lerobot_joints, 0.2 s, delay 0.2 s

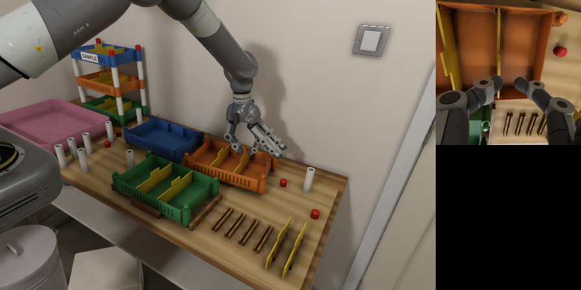R joints 21 54 7 78 -31 55 63, 694 -224 936, 2 -13 -99, 11 -98 13, 16, tips 0 -21 176, 30 125 157, 0 19 179, -30 124 158. Torso joints 856. Camera -60 -571 1422, 74 45 -50, 53 -85 3
{"j1.pos": 21.0, "j2.pos": 53.7, "j3.pos": 6.7, "j4.pos": 77.7, "j5.pos": -31.3, "j6.pos": 54.6, "j7.pos": 63.2, "grip.pos": 10, "thumb_x.pos": 0.0, "thumb_y.pos": -20.6, "thumb_z.pos": 176.1, "index_x.pos": 30.3, "index_y.pos": 124.5, "index_z.pos": 157.2, "middle_x.pos": 0.0, "middle_y.pos": 18.5, "middle_z.pos": 178.5, "ring_x.pos": -30.3, "ring_y.pos": 124.2, "ring_z.pos": 157.5, "t1.pos": 855.7}

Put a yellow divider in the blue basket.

{"j1.pos": 28.5, "j2.pos": 48.7, "j3.pos": 6.3, "j4.pos": 86.5, "j5.pos": -29.1, "j6.pos": 49.5, "j7.pos": 59.4, "grip.pos": 11, "thumb_x.pos": 0.0, "thumb_y.pos": -20.8, "thumb_z.pos": 176.0, "index_x.pos": 30.3, "index_y.pos": 123.7, "index_z.pos": 157.2, "middle_x.pos": 0.0, "middle_y.pos": 18.7, "middle_z.pos": 178.5, "ring_x.pos": -30.3, "ring_y.pos": 124.9, "ring_z.pos": 156.6, "t1.pos": 855.7}
